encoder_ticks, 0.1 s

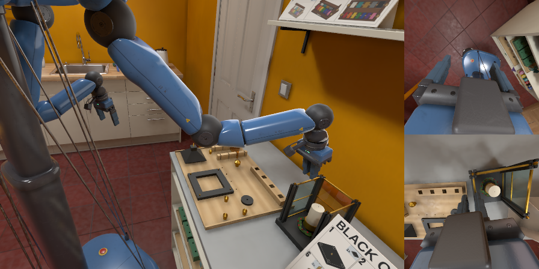R joints 55 36 73 7 -95 -26, 450 -700 218, 24 -12 -96, -46 -89 0, 18. L joints 6 -27 138 0 -99 0, 302 239 157, 21 2 -98, 10 -99 0, 94. Torso joints 831. Base. Camera -267 -737 671, 72 50 -48, 59 -80 6
2677,2461,2876,2130,964,1751,18,2115,1740,3621,2047,919,2046,94,831,0,0,2048

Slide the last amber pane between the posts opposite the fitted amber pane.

2636,2465,2877,2150,953,1707,23,2116,1741,3620,2047,918,2046,94,831,0,0,2048
